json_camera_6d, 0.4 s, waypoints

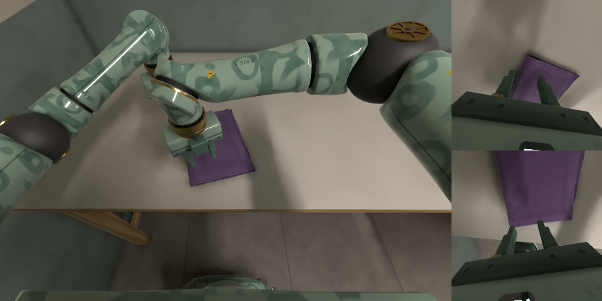R -59 18 473, 9 55 83, 91 -38 16, 44. L -149 -132 577, 8 55 83, 90 -39 17, 47. Base. Head 0 55. Camera 1286, 0 -57 -82
{"right": {"position": [-0.059, 0.018, 0.473], "rotation": [-0.401, -0.743, 0.535, 0.912, -0.380, 0.156], "gripper": 0.044}, "left": {"position": [-0.149, -0.132, 0.577], "rotation": [-0.422, -0.739, 0.525, 0.903, -0.393, 0.172], "gripper": 0.047}, "base": [0.000, 0.000, 0.000], "head": [0.002, 0.961]}

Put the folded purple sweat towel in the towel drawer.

{"right": {"position": [-0.091, 0.034, 0.485], "rotation": [-0.251, -0.789, 0.560, 0.964, -0.255, 0.072], "gripper": 0.044}, "left": {"position": [-0.150, -0.126, 0.597], "rotation": [-0.267, -0.786, 0.557, 0.960, -0.267, 0.082], "gripper": 0.047}, "base": [0.000, 0.000, 0.000], "head": [0.002, 0.961]}
